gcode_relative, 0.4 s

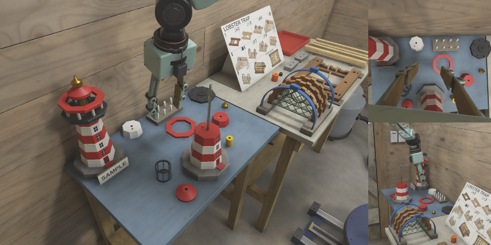R 888 588 151, 19 -5 -98, -18 -98 2, 80. Camera 375 1061 664, 52 -57 -64, -74 -67 0

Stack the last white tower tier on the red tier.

G91 G1 X75.8 Y33.2 Z-29.5 A-0.8 B-5.7 C15.3 S79.9
